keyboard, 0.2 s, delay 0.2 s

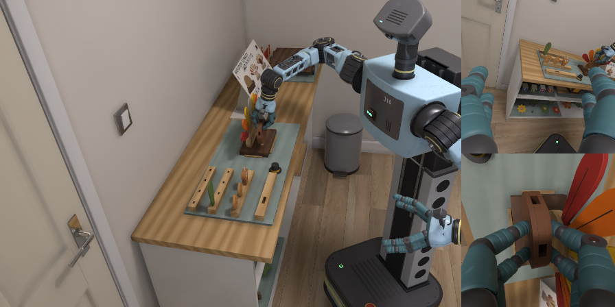R 38 962 1535, -23 97 6, -94 -24 25, 14, tips 19 -15 130, 19 15 131, -19 15 130, -19 -15 130. L 338 803 759, -83 23 50, 41 -35 84, 112, tips 19 66 131, 19 -66 131, -19 -66 131, -19 66 131. Base. Camera 1125, -6 58 81, 100 10 0

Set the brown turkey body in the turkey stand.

R> f4 w10 x13
